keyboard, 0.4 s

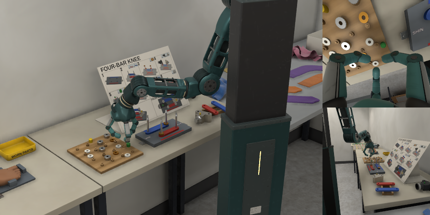R -153 988 1819, 1 100 1, 98 -1 -21, 30, tips 0 -23 136, 20 12 137, -20 12 136. Base. Camera 1052, 0 42 91, 100 1 0

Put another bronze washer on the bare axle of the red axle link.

> a28 f20 s21 q5
